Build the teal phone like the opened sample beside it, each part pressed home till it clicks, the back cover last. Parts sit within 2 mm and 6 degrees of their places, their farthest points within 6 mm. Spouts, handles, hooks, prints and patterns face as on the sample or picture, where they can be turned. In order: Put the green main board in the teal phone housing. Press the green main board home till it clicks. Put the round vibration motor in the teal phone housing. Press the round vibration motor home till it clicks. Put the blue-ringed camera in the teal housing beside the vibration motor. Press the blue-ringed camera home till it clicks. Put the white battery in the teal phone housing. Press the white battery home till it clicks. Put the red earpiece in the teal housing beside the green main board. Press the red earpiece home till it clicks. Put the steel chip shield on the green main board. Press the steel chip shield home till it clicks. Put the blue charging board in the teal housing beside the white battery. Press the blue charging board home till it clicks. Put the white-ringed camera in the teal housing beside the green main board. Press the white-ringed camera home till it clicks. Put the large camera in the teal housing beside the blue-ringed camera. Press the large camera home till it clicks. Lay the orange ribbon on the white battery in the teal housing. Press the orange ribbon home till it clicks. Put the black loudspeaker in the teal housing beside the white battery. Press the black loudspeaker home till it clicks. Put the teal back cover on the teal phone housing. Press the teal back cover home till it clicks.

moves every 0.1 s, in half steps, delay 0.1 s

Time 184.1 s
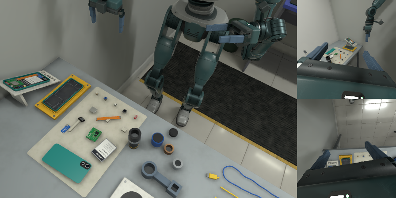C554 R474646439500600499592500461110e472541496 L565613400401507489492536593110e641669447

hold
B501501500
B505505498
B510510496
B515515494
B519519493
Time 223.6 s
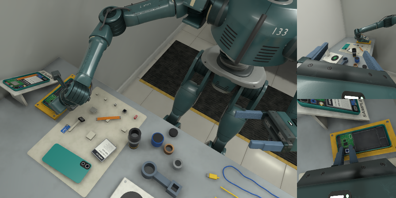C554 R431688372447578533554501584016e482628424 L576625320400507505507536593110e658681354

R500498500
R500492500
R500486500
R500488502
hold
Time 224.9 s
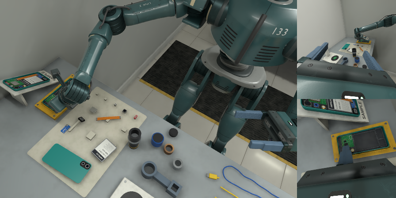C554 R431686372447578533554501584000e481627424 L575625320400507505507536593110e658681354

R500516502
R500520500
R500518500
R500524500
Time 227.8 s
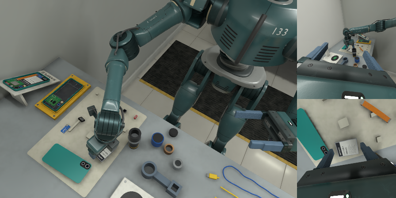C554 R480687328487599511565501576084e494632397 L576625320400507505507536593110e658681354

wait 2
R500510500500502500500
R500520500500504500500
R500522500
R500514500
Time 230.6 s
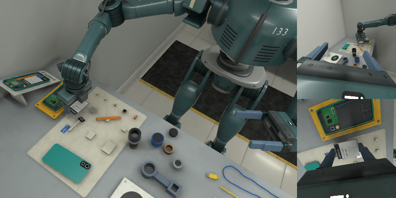C554 R449683370485598510559501581072e480626436 L575625320400507505507536593110e658681354

R446508572500494500500
R456512558
R470512540500498500500
R482512524
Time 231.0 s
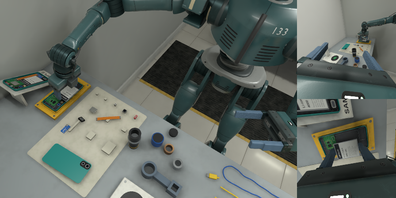C554 R437685385485598509555501583072e480623447 L576625320400507505507536593110e658681354

R492508510
hold
hold
hold
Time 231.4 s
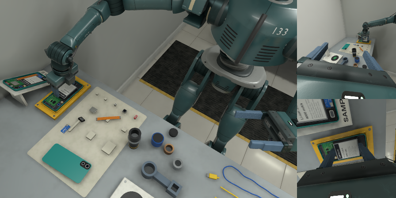C554 R435687388485598509555501583072e480623448 L575625320400507505507536593110e658681354

hold
R500506500
R500514500
R500514500
R500510500
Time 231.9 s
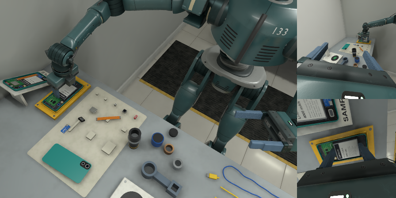C554 R435689388485598509555501583072e480624448 L575625320400507505507536593110e658681354

hold
R500502500500498500504
hold
hold
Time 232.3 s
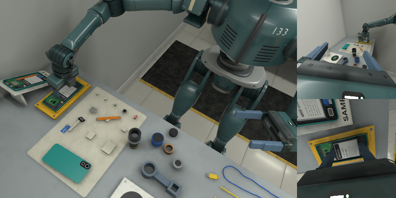C554 R435690388485598509555501584076e480624448 L575625320400507505507536593110e658681354

hold
R500498500
R500492500
R500486500
R496488502
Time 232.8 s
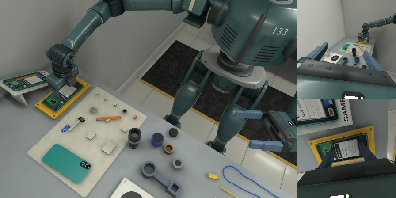C554 R435688388485598509554501584076e480624448 L575625320400507505507536593110e658681354

R494494504
R494498504
R498500502
hold
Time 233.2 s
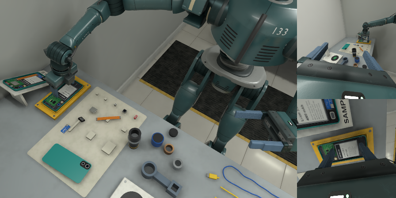C554 R434687389485598509554501584076e480624448 L575625320400507505507536593110e658681354

hold
R500500500500500500460
R500500500500500500460
R500500500500500500460
R500500500500500500460
R500500500500500500460
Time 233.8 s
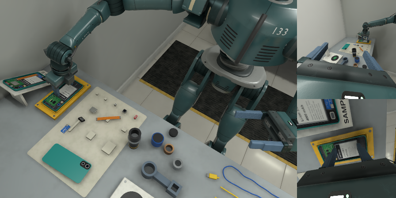C554 R434687389485598509554501584058e480624448 L576625320400507505507536593110e658681354

R500500500500500500465
hold
hold
hold
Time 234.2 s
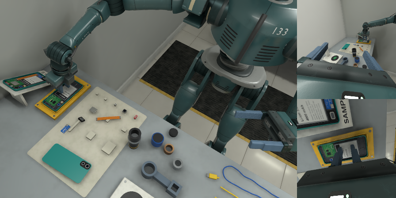C554 R434687389485598509554501584022e480624448 L575625320400507505507536593110e658681354

hold
R500504500500500500487
R500512502
R500518502
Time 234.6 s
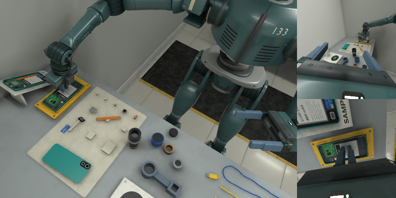C554 R434687389485598509554501584005e480624448 L576625320400507505507536593110e658681354

R498518502
R500520502
R500526502
R500528502
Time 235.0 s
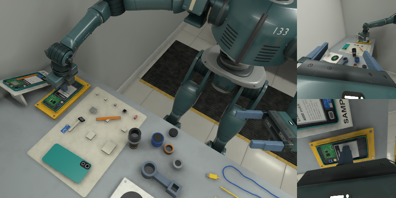C554 R434689389485598508555501584000e480624448 L576625320400506505507536593110e658681354

hold
hold
R500514500
R500504498
R500492498
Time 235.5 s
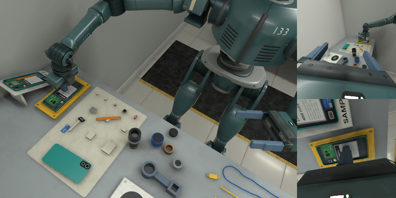C554 R434689389485598509554501584000e480624448 L576625320400506505507536593110e658681354

R502482496
R512478494500494502500
R524482490502484504518
R538486486504476508500
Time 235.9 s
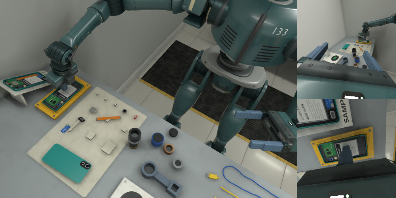C554 R435686388485598509553501585000e480623449 L576625320400507505507536593110e658681354

R548488480504470510500
R556492478504464510500
R560496476504462510500
R562496476504462510500
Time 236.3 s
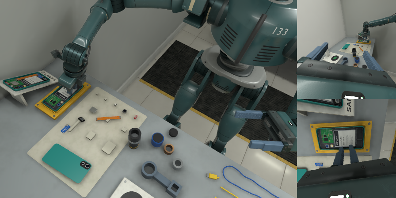C554 R444684385476597507534501594018e480622452 L576625320400507505507536593110e658681354

R562496476502464510500
R560496476502464512500
R562498476500462512500
R562498476500462512500
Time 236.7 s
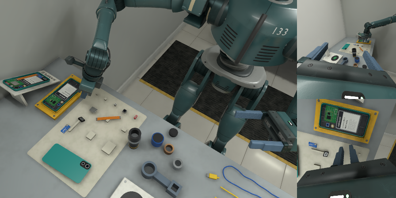C554 R457683380467594502508501600018e481622453 L576625320400507505507536593110e658681354

R562500476500462510500
R562500474498462510500
R562500476498462510500
R564500476496462512500e500504494
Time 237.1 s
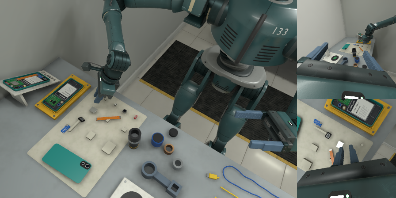C554 R470683374460591491481501598018e481623453 L575625320400507505507536593110e658681354

R564502476496464512500e498502492
R562502476496462510500e500506492
R562502476494462510500
R564504478494462510500
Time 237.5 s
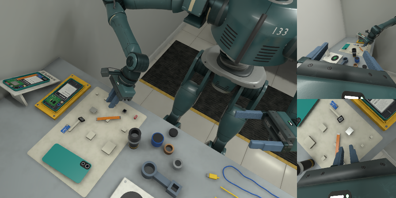C554 R483683369456587478455500589018e481624452 L576625320400507505507536593110e658681354

R564504478494464508500
R562504476492464508500
R560506478492464508500
R554508482492468506500
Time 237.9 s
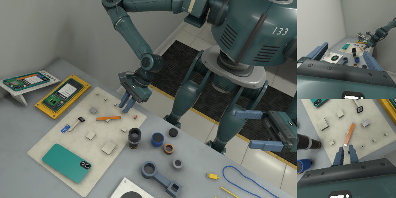C554 R496683365458583462433500574018e481628450 L576625320400507505507536593110e658681354

R544510484494474504500
R532512488496482504500
R520512494498488502500
R508506498498494500500
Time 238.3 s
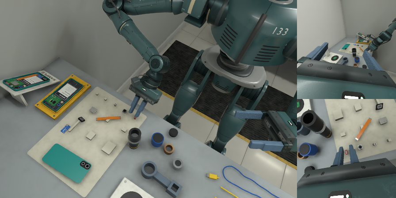C554 R506685361463579451420500560018e482631448 L575625320400507505507536593110e658681354

R502502500
hold
hold
R500510500500498500500
R498520502500494500500
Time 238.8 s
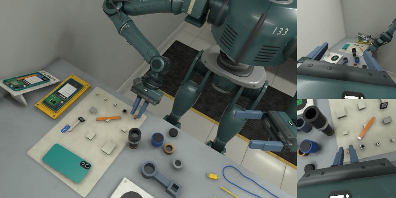C554 R507686361465579450418500558018e482631449 L576625320400507505507536593110e658681354

R498520502
R498512500
R502506498
hold
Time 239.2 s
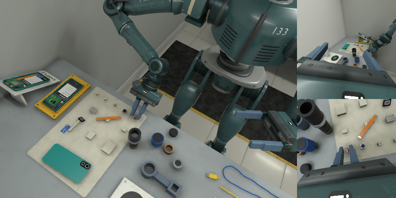C554 R506690361466579449417500556018e483632450 L575625320400507505507536593110e658681354

hold
R500500500500500500489
hold
hold
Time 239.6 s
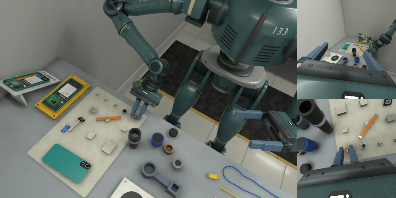C554 R507690361466579449417500556017e483632450 L575625320400507505507536593110e658681354

hold
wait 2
R494488500500504500500
R484478502500508500500
R466474504500516500500e494480502
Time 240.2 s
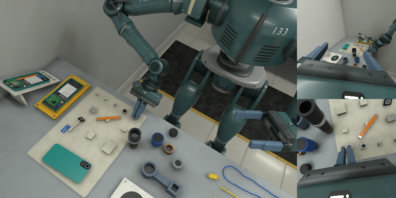C554 R506689361465579449417500556007e483632449 L575625320400507505507536593110e658681354

R450478506500526500500e494482502
R434484506500534500500e496486502
R426488508500538500500e496488502
R420490510500540500500
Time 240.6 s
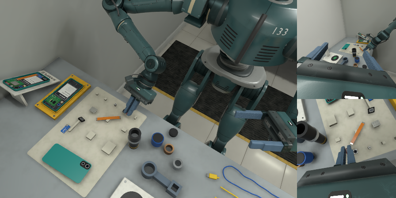C554 R497685362458579455428501569007e482629450 L576625320400507505507536593110e658681354

R420490510500540500500
R422492510500540500500
R424494508500538500500
R422496508500540502500
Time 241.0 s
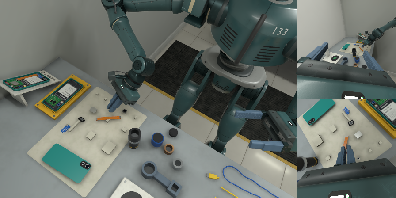C554 R480683364447579469451501587007e481627450 L575625320400507505507536593110e658681354

R420496510500540502500
R422498510500540500500
R422498510500540500500
R424500510500538500500
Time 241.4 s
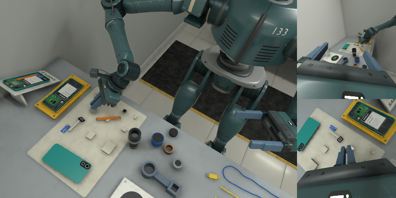C554 R464682366440579485477501597007e481627447 L576625320400507505507536593110e658681354

R424498512500538500500
R424500510500540500500
R424500510500540502500
R424502510500540502500e500502460
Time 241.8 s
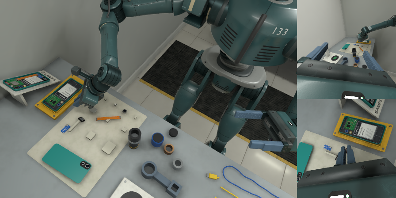C554 R448682369439579503506501600007e481629442 L576625320400507505507536593110e658681354

R424504510500540500500e500498454
R424506510500538500500e504504452
R426506508500538500500e508506446
R436508508500534502500
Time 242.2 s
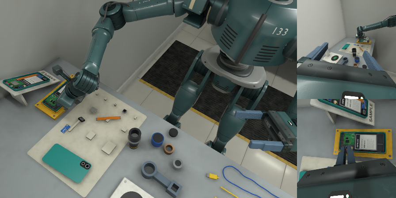C554 R432683371443580520534501594007e481629433 L576625320400507505507536593110e658681354

R448508506500528502500
R464510504500518502500
R476510502500510500500
R488508502500504500500
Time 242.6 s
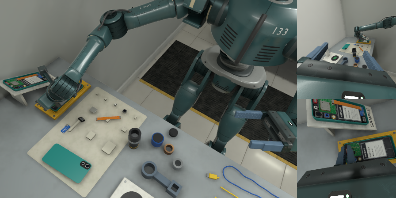C554 R421685372448579531553501585007e483630422 L575625320400507505507536593110e658681354

hold
hold
hold
hold
R502504500
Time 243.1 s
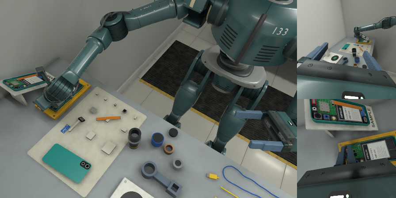C554 R419686373449579532554501584007e483630420 L575625320400507505507536593110e658681354

R502508500
R500508500
R500506500
hold
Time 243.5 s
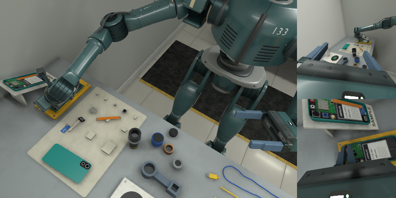C554 R420687373449579532554501584007e484631420 L575625320400507505507536593110e658681354

R500502500500500500504
hold
hold
hold
